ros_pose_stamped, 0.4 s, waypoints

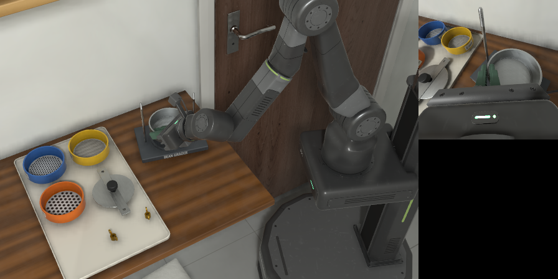R 613 -24 72, 62 -53 -58, -65 -76 0, 6. Base. Camera 596 1022 1140, -8 -68 -73, -99 13 -1
pose: {position: {x: 0.6129, y: -0.0240, z: 0.0720}, orientation: {x: 0.836, y: -0.305, z: 0.428, w: 0.158}}
gripper: {position: 0.0062}
base: {forward: 0.0000, left: 0.0000, turn_left: 0.000}

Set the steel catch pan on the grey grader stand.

pose: {position: {x: 0.6109, y: -0.0237, z: 0.0580}, orientation: {x: 0.836, y: -0.305, z: 0.428, w: 0.158}}
gripper: {position: 0.0005}
base: {forward: -0.0001, left: 0.0002, turn_left: 0.000}
